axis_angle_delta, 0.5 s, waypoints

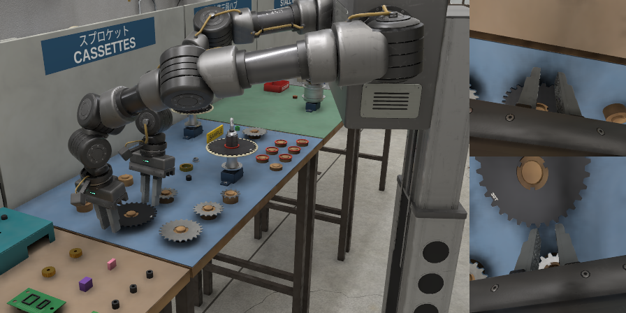R 587 26 28, 8 15 -99, 89 -45 0, 22. L 653 161 28, -8 -15 -99, 90 -45 0, 22. Base. Camera 289 1232 648, 6 -92 -38, -100 -7 0

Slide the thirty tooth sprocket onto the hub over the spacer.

right position: 0.4 1.0 -0.1; rotation: 0.54 -0.83 0.14 0.1
left position: -0.4 -0.9 -0.1; rotation: -0.06 -0.92 0.38 0.1
base: 0.0 0.0 0.0
